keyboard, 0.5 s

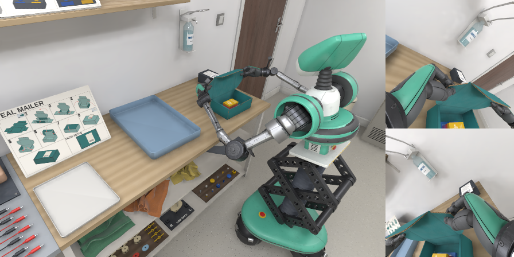R 365 679 1524, -85 19 -49, -50 0 87, 0, tips 16 38 124, 21 52 126, 4 52 125, -13 51 122, -28 51 109. L 137 677 1319, 62 18 76, 77 -1 -63, 0, tips 16 -39 125, 22 -51 126, 5 -52 124, -13 -51 122, -27 -49 109. Base. Camera 1643, 3 61 79, 100 -5 0

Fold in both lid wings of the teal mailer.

R> d4 r1 s17 e21 index 0 1 0 L> d17 r1 s7 q24 j1
